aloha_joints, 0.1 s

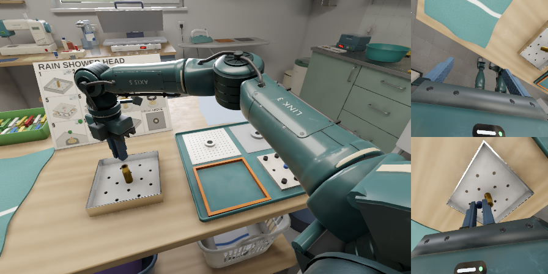R joints 99 15 -102 64 -77 85 -73, 568 -84 92, -1 1 -100, -87 -50 0, 13. L joints 119 44 -98 87 -70 103 -136, 480 244 253, 0 0 -100, 0 -100 0, 110. Torso joints 378. Base. Head -35 36. Camera 101 -50 442, 67 -46 -59, -57 -82 0
[2.082, 0.772, -1.719, 1.519, -1.215, 1.800, -2.379, 1.00, 1.735, 0.269, -1.783, 1.115, -1.342, 1.488, -1.275, 0.12, 0.378, 0.000, 0.000, 0.000, -0.603, 0.626]

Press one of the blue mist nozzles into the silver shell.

[2.082, 0.772, -1.719, 1.519, -1.215, 1.800, -2.379, 1.00, 1.736, 0.270, -1.782, 1.116, -1.342, 1.488, -1.275, 0.00, 0.378, 0.000, 0.000, 0.000, -0.602, 0.626]
